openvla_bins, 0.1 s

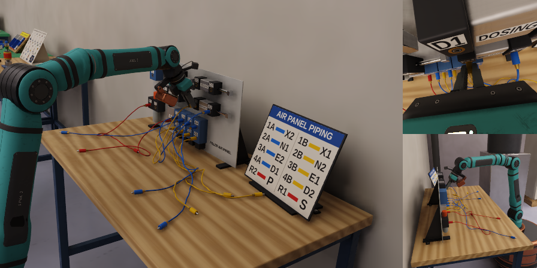R -40 -121 1597, 40 71 57, 57 30 -77, 12. Base. Camera 617, 5 -95 -32

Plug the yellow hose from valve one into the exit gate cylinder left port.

128 128 128 128 128 128 0 128 128 128
